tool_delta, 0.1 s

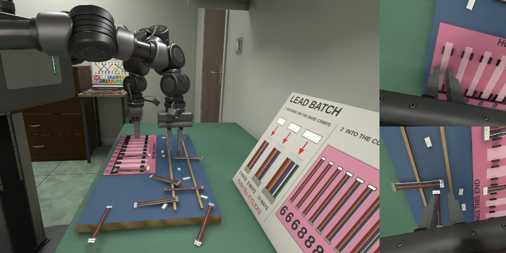R -44 279 711, 0 100 0, -98 0 -18, 19. L -215 301 904, 0 100 0, 13 0 -99, 13. Camera 339, 1 28 96, 100 -2 0

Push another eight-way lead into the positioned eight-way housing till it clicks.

R490485503501500521500 L500501503500500500500
